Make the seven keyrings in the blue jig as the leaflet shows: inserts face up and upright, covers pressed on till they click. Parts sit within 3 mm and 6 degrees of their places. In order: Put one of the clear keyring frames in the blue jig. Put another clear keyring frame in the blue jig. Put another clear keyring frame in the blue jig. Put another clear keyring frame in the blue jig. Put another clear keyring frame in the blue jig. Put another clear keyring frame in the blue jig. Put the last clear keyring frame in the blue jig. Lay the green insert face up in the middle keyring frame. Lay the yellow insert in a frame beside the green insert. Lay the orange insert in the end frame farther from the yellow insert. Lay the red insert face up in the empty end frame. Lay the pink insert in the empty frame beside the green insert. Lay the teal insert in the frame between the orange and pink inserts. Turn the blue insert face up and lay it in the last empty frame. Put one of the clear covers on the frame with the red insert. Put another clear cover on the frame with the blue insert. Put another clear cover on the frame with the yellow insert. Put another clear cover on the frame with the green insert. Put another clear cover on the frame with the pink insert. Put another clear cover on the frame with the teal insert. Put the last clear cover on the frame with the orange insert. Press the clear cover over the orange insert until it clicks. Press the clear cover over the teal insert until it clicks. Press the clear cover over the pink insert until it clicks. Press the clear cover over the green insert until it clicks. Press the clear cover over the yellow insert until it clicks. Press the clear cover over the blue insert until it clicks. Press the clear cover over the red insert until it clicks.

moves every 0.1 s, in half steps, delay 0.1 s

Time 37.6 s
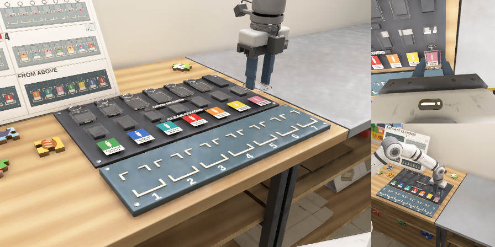C528 R545572427501600503582498558040e544453354

R548512433
R541512442
R534514453
R527512463
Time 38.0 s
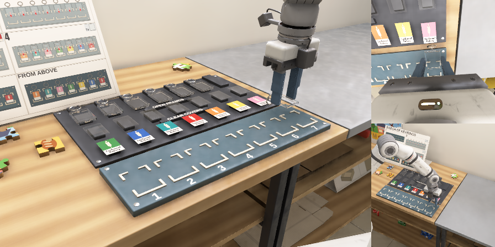C528 R556574412501600503582497558040e549446348

R519512472
R514512480
R510510486
R507506491
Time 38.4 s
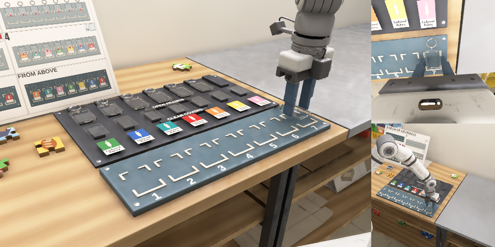C528 R560577406501600503582498558040e552445347

hold
hold
hold
hold
hold
